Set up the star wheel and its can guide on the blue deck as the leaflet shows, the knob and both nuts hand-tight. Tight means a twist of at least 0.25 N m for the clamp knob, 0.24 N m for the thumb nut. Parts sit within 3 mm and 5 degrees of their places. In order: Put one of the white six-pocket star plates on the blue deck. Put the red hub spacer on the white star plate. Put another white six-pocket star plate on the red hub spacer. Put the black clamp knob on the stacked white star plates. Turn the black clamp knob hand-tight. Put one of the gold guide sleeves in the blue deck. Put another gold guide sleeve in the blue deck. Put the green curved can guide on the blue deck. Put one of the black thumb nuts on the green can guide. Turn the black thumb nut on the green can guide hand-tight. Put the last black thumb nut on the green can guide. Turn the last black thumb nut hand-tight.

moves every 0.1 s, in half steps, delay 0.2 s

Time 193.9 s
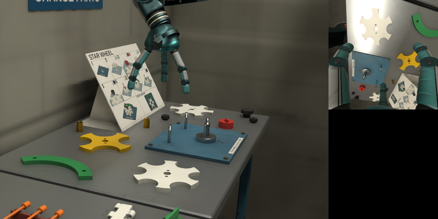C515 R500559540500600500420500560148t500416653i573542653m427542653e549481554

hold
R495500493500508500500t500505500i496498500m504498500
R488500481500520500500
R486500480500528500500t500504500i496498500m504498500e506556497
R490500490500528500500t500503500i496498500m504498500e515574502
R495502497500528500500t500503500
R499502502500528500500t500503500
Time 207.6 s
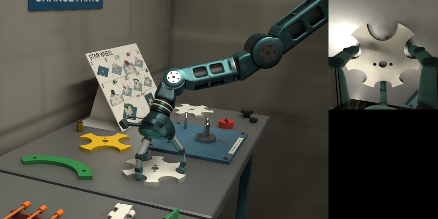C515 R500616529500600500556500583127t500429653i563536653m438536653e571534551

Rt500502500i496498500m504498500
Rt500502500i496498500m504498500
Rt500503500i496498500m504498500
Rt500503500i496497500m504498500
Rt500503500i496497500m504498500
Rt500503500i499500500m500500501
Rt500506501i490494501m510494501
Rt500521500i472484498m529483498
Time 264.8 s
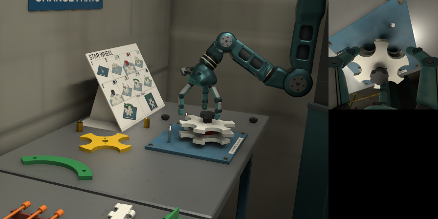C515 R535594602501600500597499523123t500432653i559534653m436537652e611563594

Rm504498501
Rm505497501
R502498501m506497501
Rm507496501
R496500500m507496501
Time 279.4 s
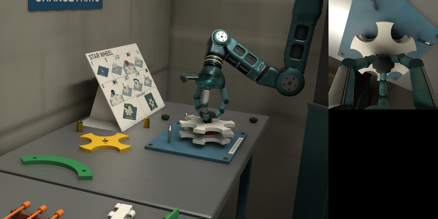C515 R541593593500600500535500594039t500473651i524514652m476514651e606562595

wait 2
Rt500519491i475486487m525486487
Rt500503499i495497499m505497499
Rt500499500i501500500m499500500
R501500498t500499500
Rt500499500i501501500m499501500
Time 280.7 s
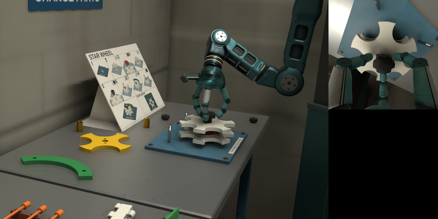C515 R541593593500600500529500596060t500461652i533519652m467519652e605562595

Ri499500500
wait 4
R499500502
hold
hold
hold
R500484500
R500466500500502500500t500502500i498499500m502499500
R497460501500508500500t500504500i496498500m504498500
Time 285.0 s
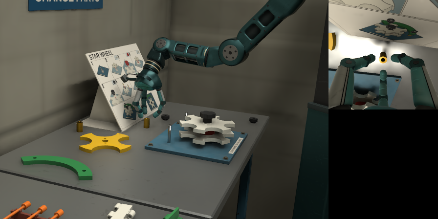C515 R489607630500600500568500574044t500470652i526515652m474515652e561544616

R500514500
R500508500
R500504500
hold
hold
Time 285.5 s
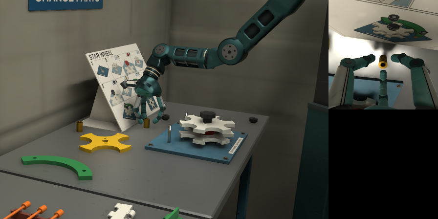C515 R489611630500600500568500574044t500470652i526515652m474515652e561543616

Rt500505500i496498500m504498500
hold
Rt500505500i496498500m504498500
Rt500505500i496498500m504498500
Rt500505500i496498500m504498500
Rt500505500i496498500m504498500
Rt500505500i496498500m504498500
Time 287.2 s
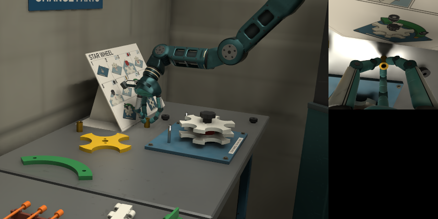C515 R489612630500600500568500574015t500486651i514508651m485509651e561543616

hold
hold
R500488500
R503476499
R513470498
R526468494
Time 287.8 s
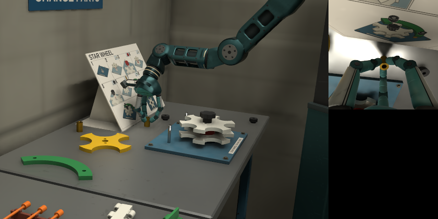C515 R489610630500600500568500574014t500488650i514508651m485509651e561543616

R550458489
R568450486
R583448483i464481469m538479467
R586452482t500526483i464481469m538479467
R589456481i464481469m538479467
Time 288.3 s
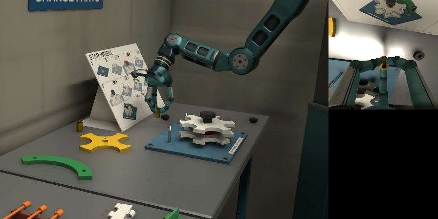C515 R500600628499600500568500574014t500488650i514508651m485509651e570550613

R586462482i464481469m538479467
R575472485i464481469m538479467
R558484487i463481469m538479467
R537498491i463481469m538479467
R518506496i463481469m538479467
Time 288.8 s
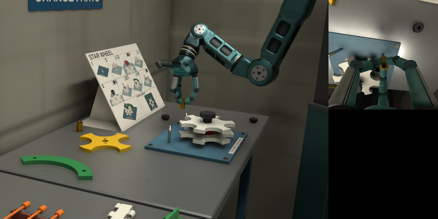C515 R521590623499600500568500574014t500488650i514508651m485509651e586558607

R507508499i463481469m538479467
R502506501i463482469m538479467
R500504500i463482469m538479467
Ri463482469m539479466
Ri463482469m539479466
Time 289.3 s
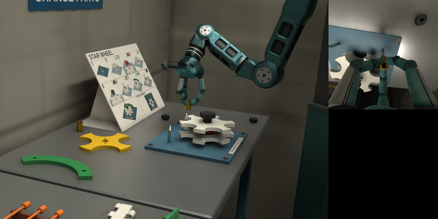C515 R525591623500600500568500574014t500488650i514508651m485509651e590559606

Ri463482469m538479467
R500500500i463482469m538479467
Ri463482469m539479466
Ri463482469m539479466
Ri463482469m539480467
Rt499526484i463482469m539480467
R500504500i463483469m539480466
R499508502i463483469m539479466
R499510502i463483469m539480466
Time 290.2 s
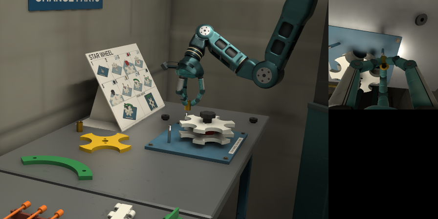C515 R525591623500600500568500574014t500487650i514508651m485509651e590559605

R500510500i462483469m539480466
R500510500i462483469m539480466
R500512500i462483469m539480466
R502512501t499526483i462483469m539480467
R500500500i462483469m539480467
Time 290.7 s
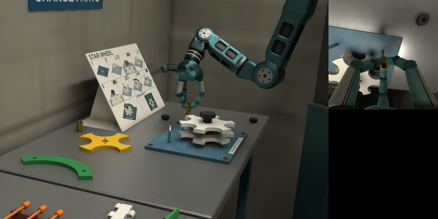C515 R525594623500600500568500574014t500488651i514508651m485509651e590560605

Rt499525484i462483469m539480467
Ri462483469m539480466
Rt499525484i462483469m539480467
Rt499525484i462483469m539480466
Rt499525484i462483469m539480466
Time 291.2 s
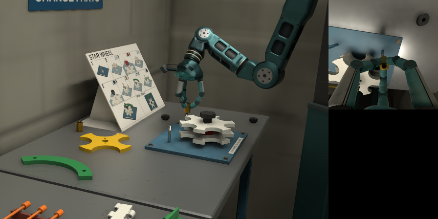C515 R525593623500600500568500574014t500488651i514508651m485509651e590560605

Rt499525484i462483469m539480466
R500498500t499525484i462483469m539480466
R500492500t499525484i462483469m539480466
R500490500t499525484i462483469m539480466
R500490500t499525484i462484469m539480466
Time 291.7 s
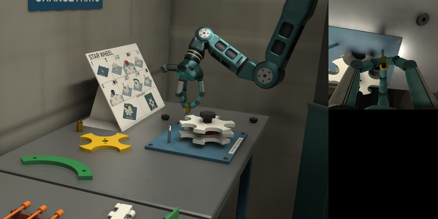C515 R525593623500600500568500574014t500488651i514508651m485509651e590560605

Rt499525484i462484469m539480465
R500496500t499525484i462484469m539480465
Ri462484469m539480466
Ri462484469m539480466
Rt499525485i462484469m539480466
Rt499525485i462484469m539480465
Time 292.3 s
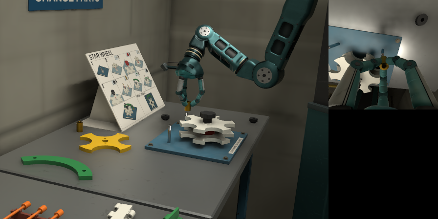C515 R525592623500600500568500574014t500487651i514508651m485509651e590559605

Rt499525485i462484469m539480465
Rt499525484i462484469m539480465
Rt499525484i462484469m539480465
R500502500t499525484i462484469m539480465
R502506501t499525484i462484469m539480465
R502508501t499525484i462484469m539480465
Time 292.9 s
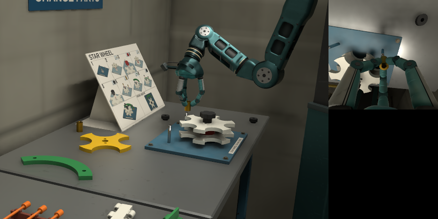C515 R525592623500600500568500574014t500487651i514508651m485509651e590559605

R502508501t499525484i462484469m539480465
R500510500t499525484i462484469m539480465
R500510500t499525484i462484469m540480465
R500510500t499524485i462484469m539480466
R500500500t499524485i462484469m539480466
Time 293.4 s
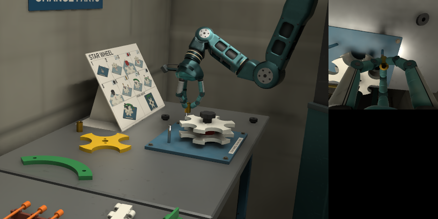C515 R525594623500600500568500574014t500487651i514508651m485509651e591560605

Rt499524485i462484469m539480466
Rt499524485i462484469m539480466
Rt499524485i462484469m539480466
Rt499524485i462485469m539480465
Rt499524485i462485469m539480465
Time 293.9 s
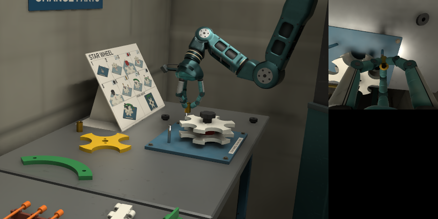C515 R525593623500600500568500574014t500487651i514508651m485509651e591560605

R500498500t499524485i462485469m539480465
R500494500t499524485i462485469m539480465
R500490500t499524485i462485469m539480465
R500488500t499524485i461485469m539480465
Rt499524485i461485469m539480465
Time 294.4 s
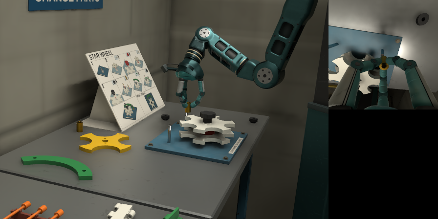C515 R525593623500600500568500574014t500487651i514508651m485509651e590560605

R500496500t499524485i461485469m539480465
Rt499524485i461485469m539480465
Rt499524485i461485469m539480465
Rt499524485i461485469m539480465
Rt499524485i461485469m539480465
Rt499524485i461485469m539480465
Rt499524485i461485469m539480465
Rt499524485i461485469m539480465
R498498499t499523485i461485469m540480465
R496498495t499523486i461485469m540480465
R493500492502500501500t499523486i461485469m540480465
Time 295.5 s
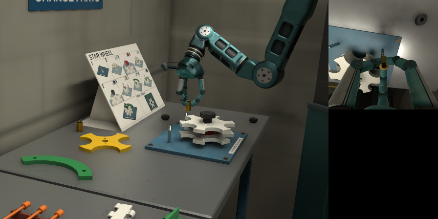C515 R525592623500600500568500574014t500487651i514508651m485509651e590559606

Rt499523486i461485469m540480465
Rt499523486i461485469m540480465
Rt499523486i461485469m540480465
Rt499523486i461486469m540480465
R500500500t499523486i461486469m540480465
R500504500t499523486i461486469m540480465
R500508500t499523486i461486469m540480465
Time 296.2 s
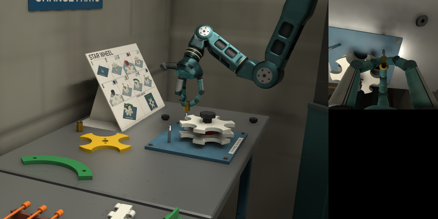C515 R524592622500600501568500574014t500487651i514508651m485509651e590559605

R500510500t499523486i461486469m540480465
R500510500t499523486i461486469m540480465
R500510500t499523486i461486469m540481465
R500510500t499523486i461486469m540481465
R500510500t499523486i461486469m540481464
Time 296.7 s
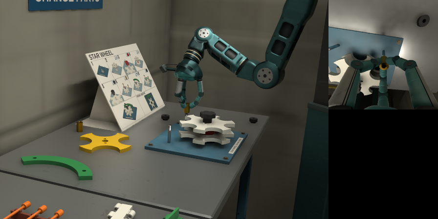C515 R524594622500600501568500574014t500487651i514508651m485509651e590560605

R500510500t499523486i461486469m540481464
Rt499523486i461486469m540481464
Rt499523486i461486469m540481464
Rt499523486i461486469m540481464
Rt499523486i461486469m540481464
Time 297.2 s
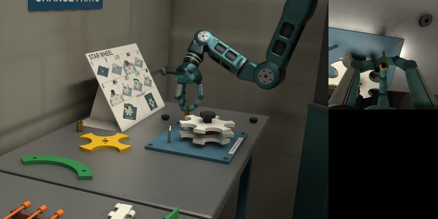C515 R524596622500600501568500574014t500487651i514508651m485509651e591560604

R501502498t499523486i461486469m540481464
R501514498t499523486i461486469m540481464
R500526500t499523486i461486469m540481464
R500540500t499523486i461486469m540481464
R500546500t499523486i461486469m540481464
R500544500t499522486i461486469m540481464
R500534500t499522486i461486469m540481464
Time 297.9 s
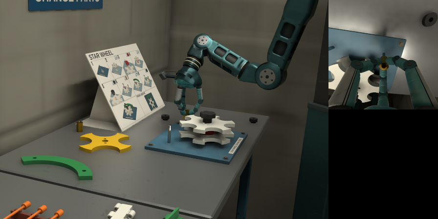C515 R524601622500600501568500574014t500487651i514508651m485509651e592560604

R500522500t499522486i461486469m540481464
R500512500t499522486i461487469m540481464
Rt499522486i461487469m540481464
Rt499522487i461487470m540481465
Rt499522487i461487470m540481465
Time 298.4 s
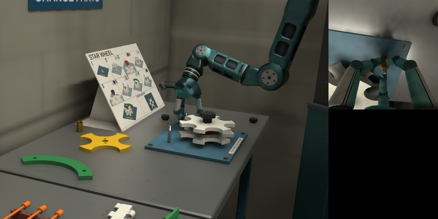C515 R524609622500600501568500574014t500487651i514508651m485509651e594560603

Rt499522487i461487470m540481465
R500502500t499515492i473488483m529486480
Rt500504498i493498497m508496496
Rt500499500i501500500m499500500
Rt500499500
Rt500499500i501500500m499501500
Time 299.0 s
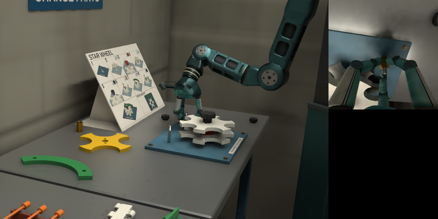C515 R524609622500600501568500574017t500486651i515509652m484509652e594560603

Rt500498500i501501500m499501500
Rt500492500i505503500m495503500
Rt500491500i507504500m494503500
Ri505503501m496502501
Rt500497501i502501501m499500501
hold
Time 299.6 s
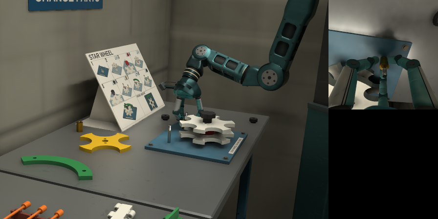C515 R524609622500600501568500574030t500478652i520512652m479512652e594561603

hold
hold
R502480501
R502458501
R500442500504500500500
R498438499509500500500t500497500i502501500m498501500
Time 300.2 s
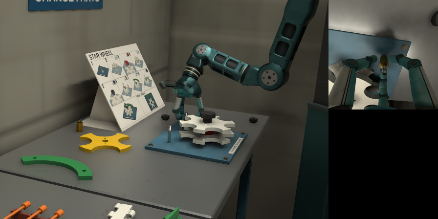C515 R524607622499600501568500574034t500475653i522513653m478513653e594560603

R499448497521500500500m497502500
R500462496527500501500i502501500
R500476496527500501500m499501500
R499482497522500501500
R500488500515500502500
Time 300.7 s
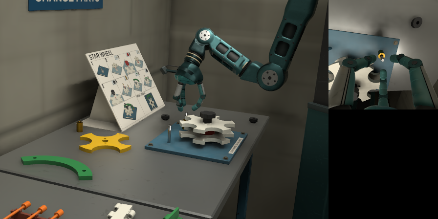C515 R524594622498599516568489573039t500472653i524514653m476514653e593560602

R500492500509500500500
hold
hold
hold
B500500505
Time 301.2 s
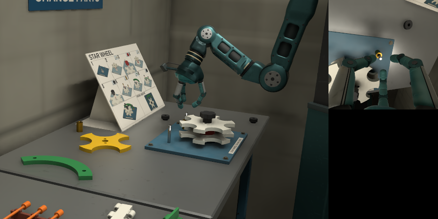C515 R524592622498597526568482571040t500472653i524514653m475514653e594561600

B500500518
B500500537
R499500497 B500500553
B500500562
B500500562
B500500555
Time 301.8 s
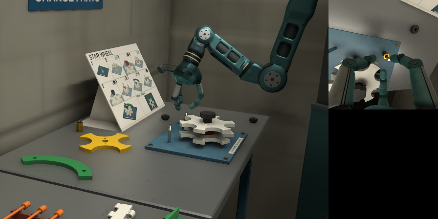C515 R521592613496597525561483577040t500472653i524514653m475514653e592561597

B500500541
B500500522
B504500511
R501500503 B513500517
B525501535
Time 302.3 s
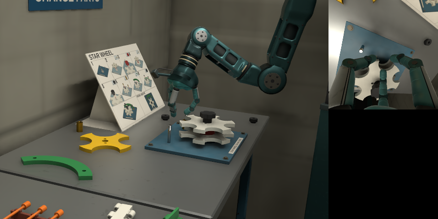C515 R516592595492597524547482586040t500472653i524514653m475514653e589561592

B536502553
R492504502 B544502563
B549503568
B549503570
B545503566
